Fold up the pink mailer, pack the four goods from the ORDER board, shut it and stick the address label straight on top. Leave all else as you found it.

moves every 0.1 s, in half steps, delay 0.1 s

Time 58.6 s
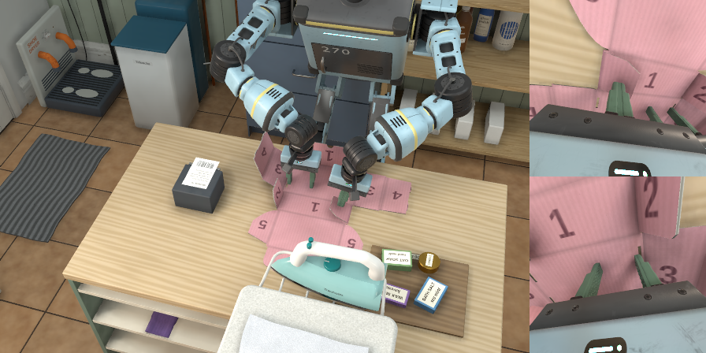C547 R516844558500600500404500528058e463767612 L543839534483598505406482529000e618768567

L529470513502500505500
L545464527
L554474540499500497500
L567490537500500491500
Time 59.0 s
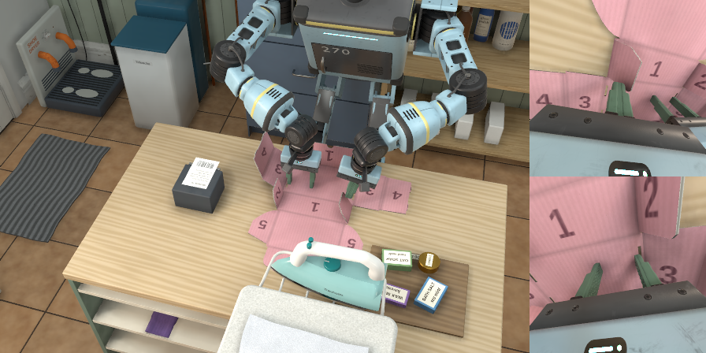C547 R516844558500600500404500528058e463767612 L550834538481598506406480528000e627765567

L586506520498500490500
L598516503498500490500
L601518496499500488500e566492515
L600518489499500488500e561492517
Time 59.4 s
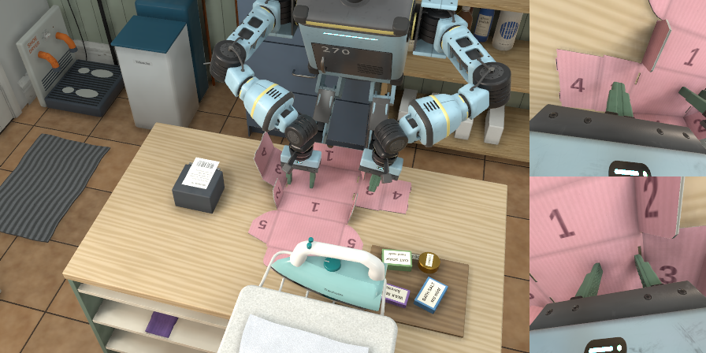C547 R516844558500600500404500528058e463767612 L569835543488599504405488529000e642763569

L596518483496500489500
L596518478496500489500
L597520476497500488500
L578526479498500490500
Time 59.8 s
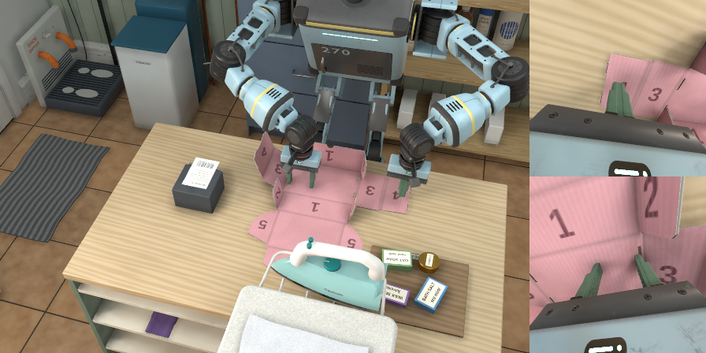C547 R516844558500600499404500528058e463767612 L593839539497600501404497529000e659762575

L543534487
L513534495501500498500
L501528498
L491518500
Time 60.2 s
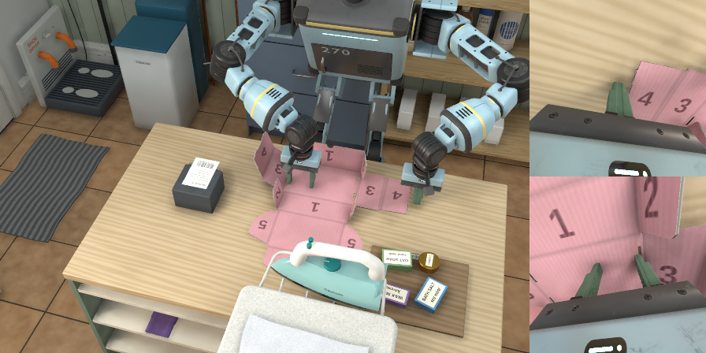C547 R516844558500600500404500528058e463767612 L599844537499600501404499529000e661765576

L483510503e487496494
L476508504
L470508508
L475508506
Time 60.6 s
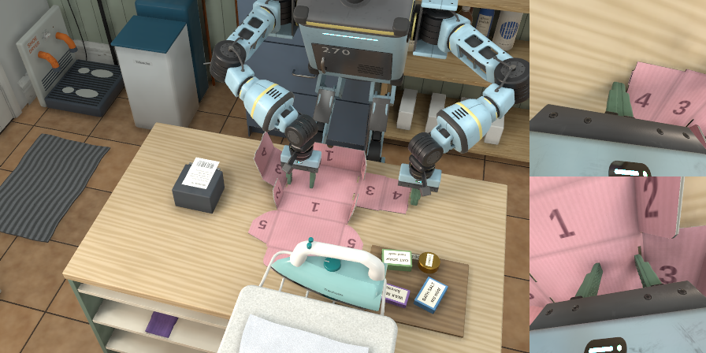C547 R516844558500600499404500528058e463767612 L597845538501600500404501528000e659764575

hold
L489508504
hold
hold
L489506504
L488504503
L488502503
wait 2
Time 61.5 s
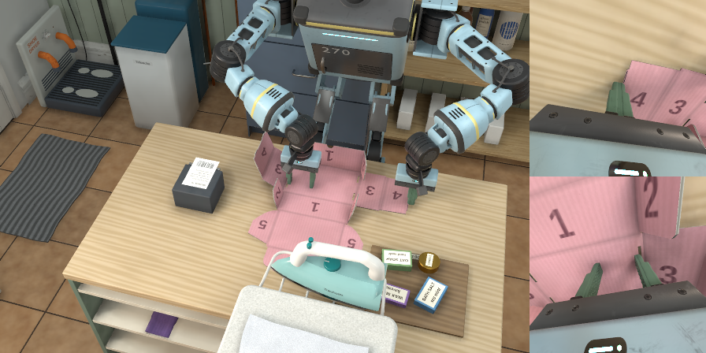C547 R516844558500600500404500528058e463767612 L595845538501600500404501528000e657764574

L489498504
L490494502
L490490502503500508500
L488486501504500515500
L485482504508502526500
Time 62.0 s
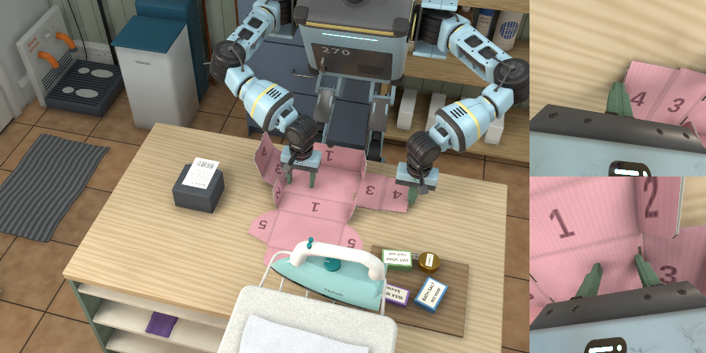C547 R516844558500600500404500528058e463767612 L595843538498600501404498528000e658764575

L482480505511502534500
L480478506512500536500
L475476506513500539500
L470476508513498539500
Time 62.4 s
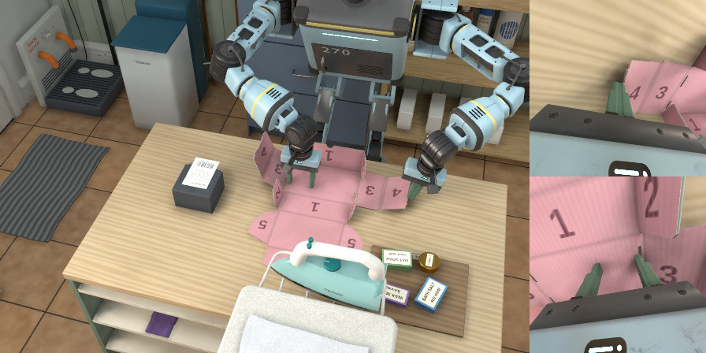C547 R516844558500600500404500528058e463767612 L593839539476597508407475528000e666766578

L471480506515492535500
R500518500 L470484508515488529500
L469488510516486523500
L465494510519484522500e500510500
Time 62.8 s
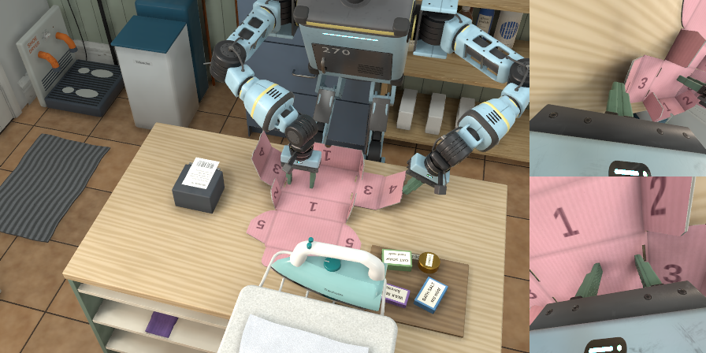C547 R516844558500600499404500528058e463767612 L589834541454588514414452519000e671770582

L459502512521482525500
L457524513522484523500
L457550513518486517500
L460562510514490509500
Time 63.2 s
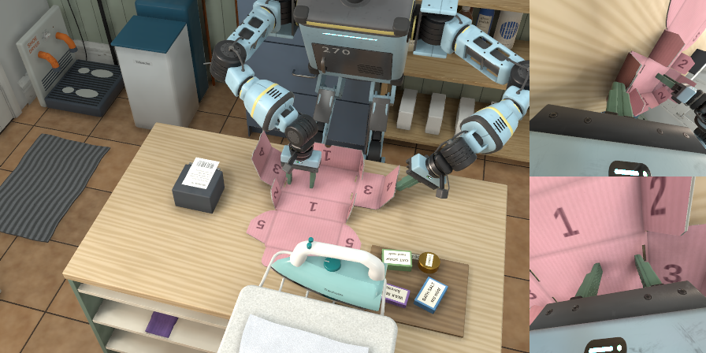C547 R516844558500600499404500528058e463767612 L583835543439577519422437502000e672773583

L474538504
L480504506500498500500
L477474507499500497500
L470456508494504489500
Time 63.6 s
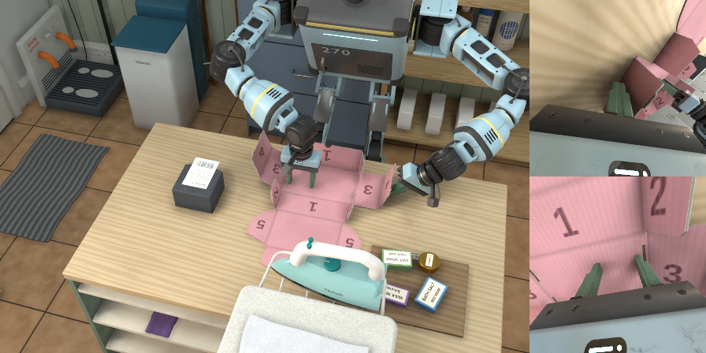C547 R516844558500600499404500528058e463767612 L578840544436575519424436497000e669777581

L465452510489508482500e472452479
L458454514485512475500
L453460516482514472500
L450468517483516470500
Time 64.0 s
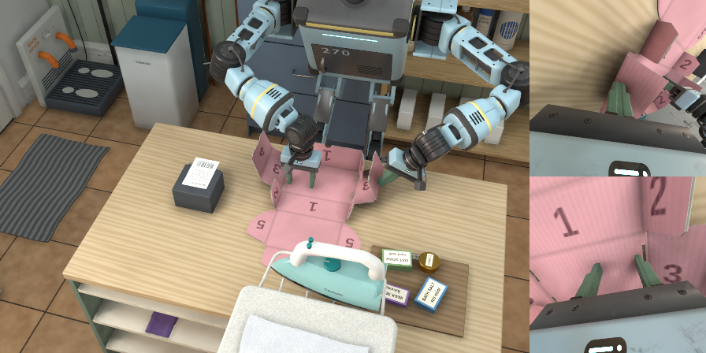C547 R516844558500600500404500528058e463767612 L569829546451586515414450509000e661766576

L448478518484516468500
L443488518483518470500
L443490518486520474500
L466474513490514482500e443466489
